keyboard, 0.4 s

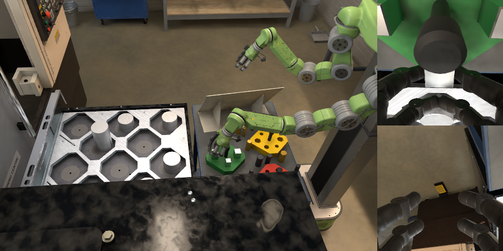R 327 1087 1507, -49 86 13, -27 0 -96, 41, tips 18 -28 146, 18 29 146, -18 28 146, -18 -28 146. L 148 1217 950, -37 93 -3, 8 0 -100, 26, tips 19 20 147, 18 -22 147, -18 -6 142, -18 5 142. Base. Camera 1302, 2 73 68, 100 -2 0

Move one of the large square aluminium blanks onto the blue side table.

R> x1 L> d13 r65 w16 x14
